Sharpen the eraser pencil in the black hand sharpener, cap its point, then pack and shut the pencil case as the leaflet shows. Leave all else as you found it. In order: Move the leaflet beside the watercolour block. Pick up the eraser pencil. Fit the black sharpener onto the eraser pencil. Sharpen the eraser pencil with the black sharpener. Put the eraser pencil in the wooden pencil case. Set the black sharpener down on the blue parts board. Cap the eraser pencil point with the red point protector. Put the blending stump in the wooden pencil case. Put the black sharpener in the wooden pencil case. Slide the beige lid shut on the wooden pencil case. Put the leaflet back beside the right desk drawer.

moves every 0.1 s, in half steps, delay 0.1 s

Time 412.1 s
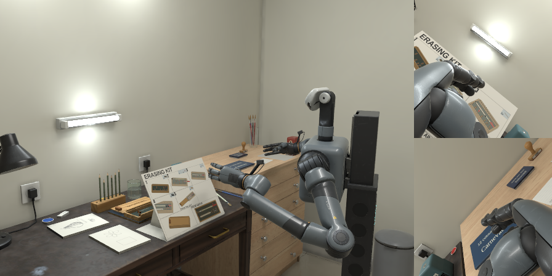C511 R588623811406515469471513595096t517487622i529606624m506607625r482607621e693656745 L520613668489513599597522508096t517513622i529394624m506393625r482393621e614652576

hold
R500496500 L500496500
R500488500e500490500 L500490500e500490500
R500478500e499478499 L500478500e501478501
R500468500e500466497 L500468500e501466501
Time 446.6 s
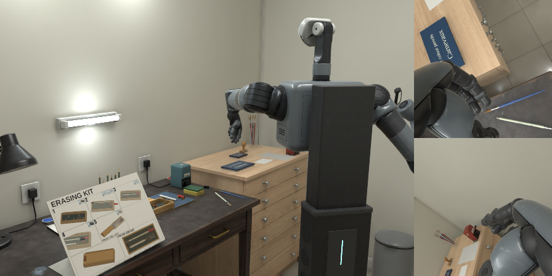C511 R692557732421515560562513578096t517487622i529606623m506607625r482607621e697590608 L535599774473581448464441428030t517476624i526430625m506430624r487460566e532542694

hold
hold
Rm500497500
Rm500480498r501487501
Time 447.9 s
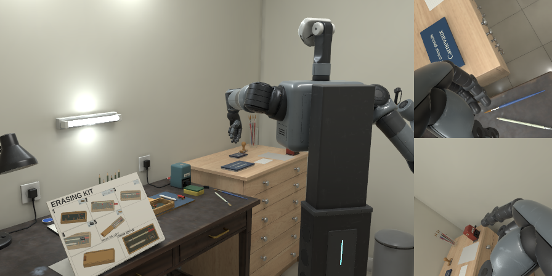C511 R692557732421515560562513578071t517487622i529605624m506544575r487540567e697590608 L535599774473581448463441428030t517476624i526430625m506430624r487460566e532542694

R492488503506496510500e499504506
R487482507507496517500e499504506
R485476508509494522500e496508512
R484470510512492529500e494512515
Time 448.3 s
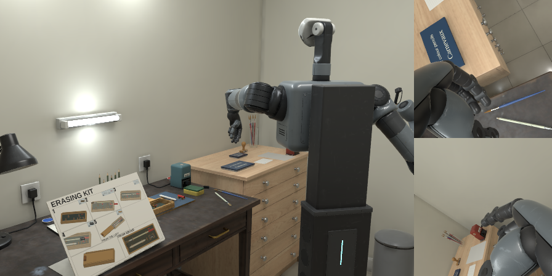C511 R690555733419508558559515579071t517487622i529605624m506544575r487540566e697591609 L535599774473581448463441428030t517476624i526430625m506430624r487460566e532542694

R486466511516492535500e493514519
R489462512517490541500e491516522
R493458514516490547500e491516527
R498458517514490555500e490518528
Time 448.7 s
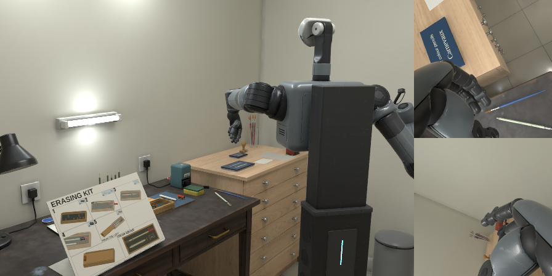C511 R687546735417480552549520585071t517487622i529605624m506544575r487540566e695594613 L535599774473581448463441428030t517476624i526430625m506430624r487460566e532542694

R505462521513488561500e488520532
R513470527512488565500e486520536
R520480535507490569500e483520536
R524494544502490573500e480520539
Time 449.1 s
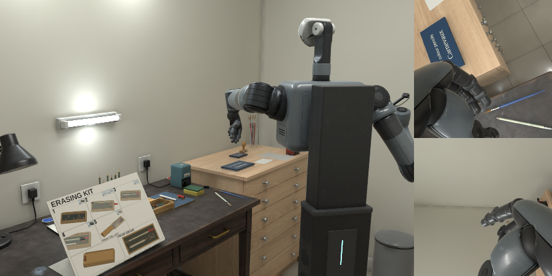C511 R689536739430441541529529591071t517487622i529605624m506544575r487540566e693598620 L535599774473581448463441428030t517476624i526430625m506430624r487460566e532542694

R526512554498488578500e481520542
R520532566491486579500e480518544
R509552582484482579500e481516546
R493570596474480581500e487512552
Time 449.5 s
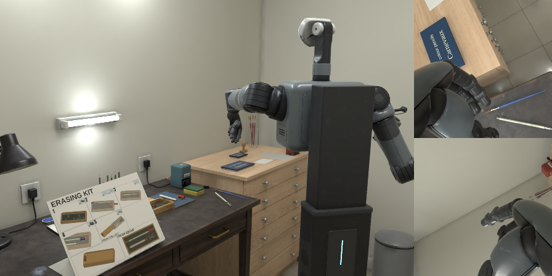C511 R695538751470412538500540592071t517487622i529605624m506544575r487540566e689602629 L535599774473581448463441428030t517476624i526430625m506430624r487460566e532542694

R476588611462476577500e496506556
R455602625449472573500e509496565
R437614630435470568500e522486575
R422626620427470559500
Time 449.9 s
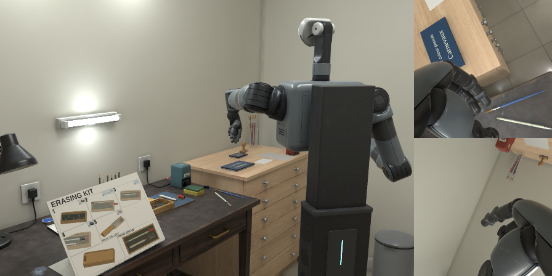C511 R692557776512421560457550575071t517487622i529605624m506544575r487540566e688603642 L535599774473581448463441428030t517476624i526430625m506430624r487460566e532542694

R412634601420470551500e536466582
R411638576413474542500e539456581
R414634543410476534500e538450578
R426624513409478527500e536444573
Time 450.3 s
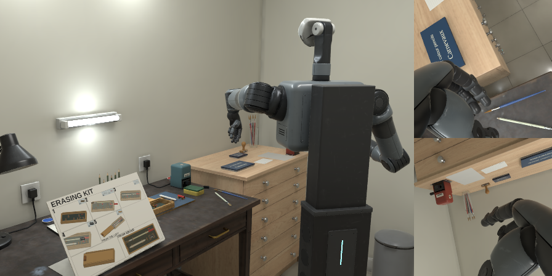C511 R673588800517474595424557530071t517487622i529605623m506544575r487540566e694597660 L535599774473581448463441428030t517476624i526430625m506430624r487460566e532542694

R442612486411482519500e534440569
R459596465414486514500e530438563
R477576450416490510500e526438559
R494554438420492506500e522438552
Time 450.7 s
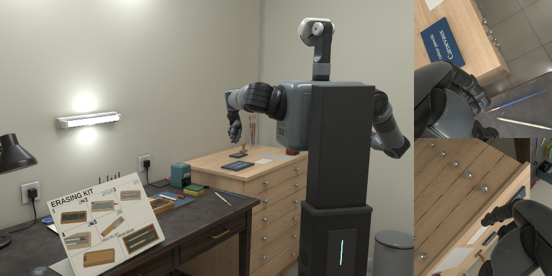C511 R660616798505539592414548484071t517487622i529605623m506544575r487540566e700586674 L535599774473581448463441428030t517476624i526430625m506430624r487460566e532542694

R506534431426494504500e520438544
R516516430429498502500e516440540
R524500431436498501500e514444534
R527488435444500500500e512448529
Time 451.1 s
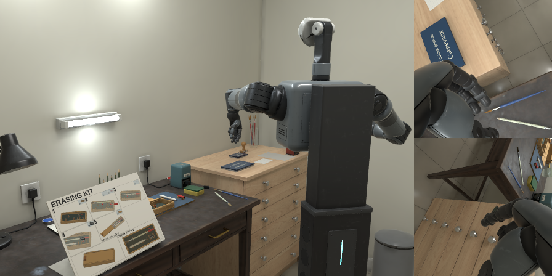C511 R660626782500582557414529459071t517487622i529605623m506544575r487540566e705573683 L535599774473581448463441428030t517476624i526430625m506430624r487460566e532542694

R529478440449500498500e509452525
R529472448455500499500e508458520
R528470456462502500500e506464514
R524470463467502499500e504470509
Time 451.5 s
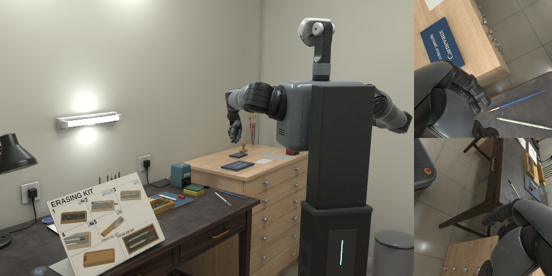C511 R665623768500597523414511451071t517487622i529605623m506544575r487540566e708563688 L535599774473581448463441428030t517476624i526430625m506430624r487460566e532542694

R520472470474500498500e503472511
R516478477480500499500
R512484486487500500500
R508492493493500501500
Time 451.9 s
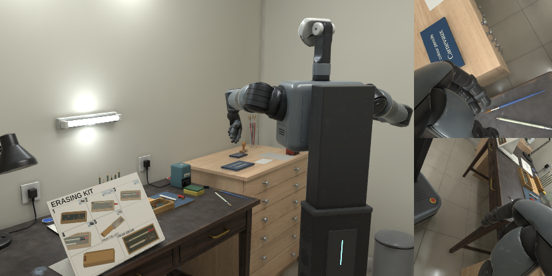C511 R670617760500600503413502450071t517487622i529605623m506544575r487540566e709557690 L535599774473581448463441428030t517476624i526430625m506430624r487460566e532542694

hold
hold
hold
R498498499
Lt500504501i500495501m500504498
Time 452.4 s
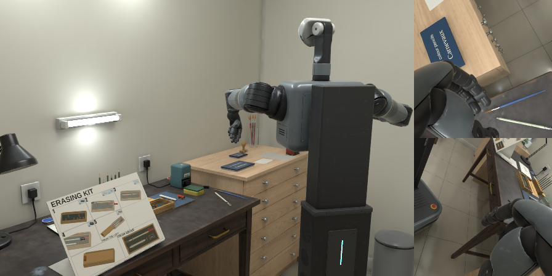C511 R670616759500600500413500450071t517487622i529605623m506544575r487540566e708557690 L535599774473581448463441428030t517476624i526430625m506430624r487460566e532542694

Lt500515502i502483502m500516487
Lt500527500i502474500m500525468
Lt500530497i502474498m500518463
Lt501522496i502482497m500508472
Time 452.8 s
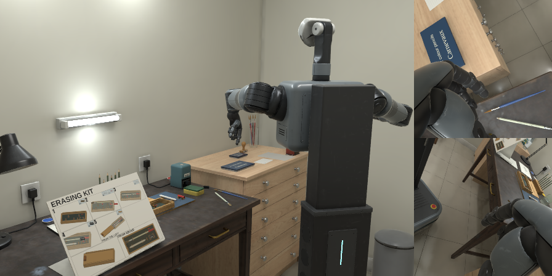C511 R670616759500600500413500450071t517487622i529605623m506544575r487540566e709557690 L535599774473581448463441428050t517497625i528408626m506452600r487460566e532542694

Lm500502483
Lt500504499m500501491
hold
hold
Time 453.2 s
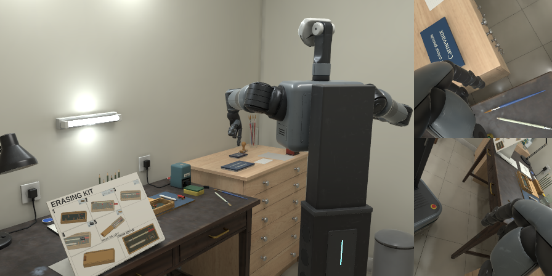C511 R670616759500600500413500450071t517487622i529605623m506544575r487540566e709557690 L535599774473581448463441428071t517513622i529395624m506456576r487460566e532542694

hold
R500500500t500501500i500497501 L495520493504486500500t500499500i500501500
Rt500506502i499488502 L489542483510470503500t500494502i499506501
Rt500512502i498484501 L481562472516458504500t500489502i499511501
Rt500514501i499487500 L479572467520448501500t500486500i499514498
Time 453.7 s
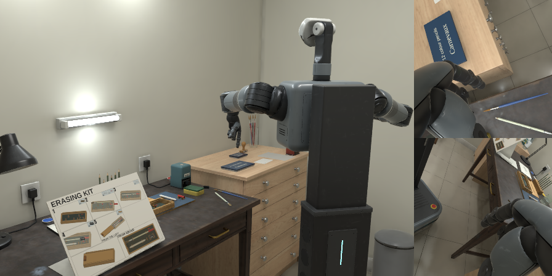C511 R671616759500600500413500450067t517489622i528600625m506544575r487540566e709557690 L534604772477582448472443423068t517511622i529398624m506456575r487460566e524545691

Rt500511500i499490500 L479576462520444501500t500487496i499512494
Rt500509499i499488500 L483574464521444504500t500490492i499512488
Rt500511500i499488500 L487572468521446504500t500489486i499512487
Rt500512500i499489500 L487570468521446504500t500489488i499511491e461534453
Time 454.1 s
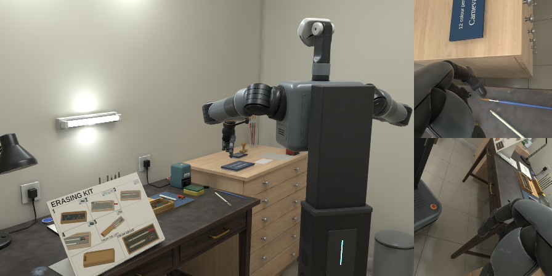C511 R670616759500600500413500450042t517505624i527583625m506544575r487540566e708557690 L530620765495589455508456411041t517494620i527416618m506456575r487460566e506556679

Rt500511500i500495500 L484566469521444504500t500490492i499510496
Rt500509500i500495500 L485560472521444502500t500490497i499509499
Rt500508500i500496500 L487554473521444502500t500489499i500505500
Rt500501500i500493499m500500499 L491548475521444504500i500505500
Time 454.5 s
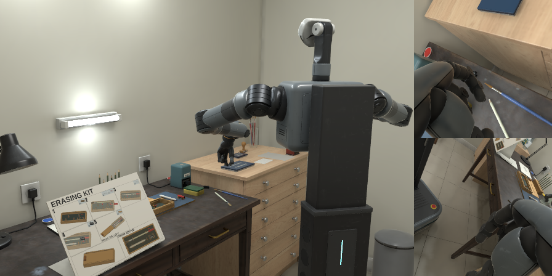C511 R670616759500600500413500450023t517518624i526572625m506544575r487540566e709557690 L528634759509595471546470416020t517480608i526430609m506456575r487460566e499564669

Rt501514497i499482495m500500497r500501498 L491542478521444504500t500502500i500503499m500500499
Rt500502500i500501500m500499500r500500501 L493540478519444503500t501496498i499510496m500500497r500499498
Rm500500501r500500501 L494536481519446503500t500501500i500501500m500500499r500500501
Ri501509502 L495532484521444504500t500498500m500500501r500500501e517530489
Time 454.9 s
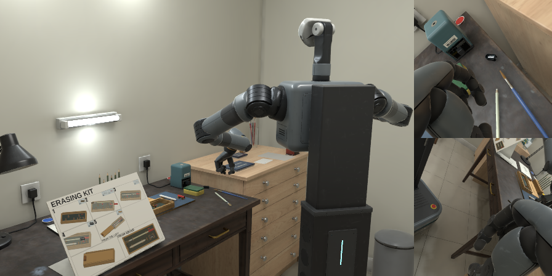C511 R670616759500600500413500450007t518528623i525560623m506544573r487540566e709557690 L526644755515598491578483440011t517474607i525437608m506456574r487460566e499572663

L495528484521444504500t500497499i500502500m500500501r500500501e520530492
L498528483520444506500t501489496i499510495m500500497r500500497e526534493
L498530483520444506500t500499500i500501500m500500501r500499500e531536496
L497530485521446504500t499503502i500494503r500500501e533532497
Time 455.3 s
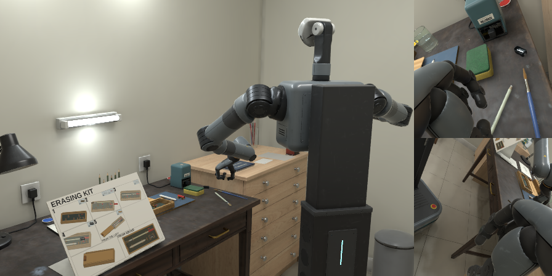C511 R670616759500600500413500450016t517524624i526569625m506544575r487540567e708557690 L524651752512599512597491475003t518469606i525442606m506456573r487460566e504580661

L497530485521446504500i501493503m500500502e537532499
L497530485521444504500e542532502
L498530486521444504500i500499500e545528505
L498528486520446506500e553530503
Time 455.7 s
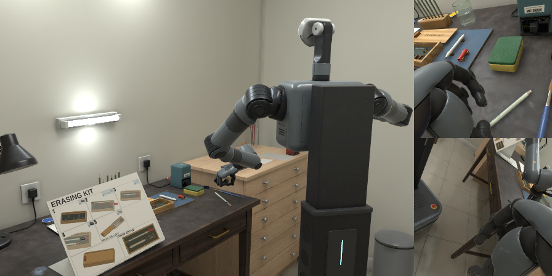C511 R670616759500600500413500450016t517523624i526569625m506544575r487540567e708557690 L523657750501595530598494516008t517471608i525436609m506456575r487460567e512587660

L499522488516458504500e553532498
L500518491512470504500e544526494
L498508495505484503500e526514498
L501502498502494501500
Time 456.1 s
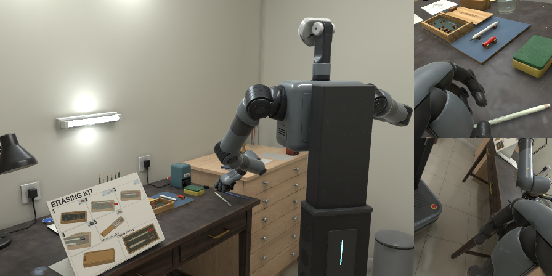C511 R670616759500600500413500450016t517523624i526569625m506544575r487540567e708557690 L522662748486591539588493547009t517471608i526436609m506456575r487460567e522593660

hold
L500500500
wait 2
L498500499
hold
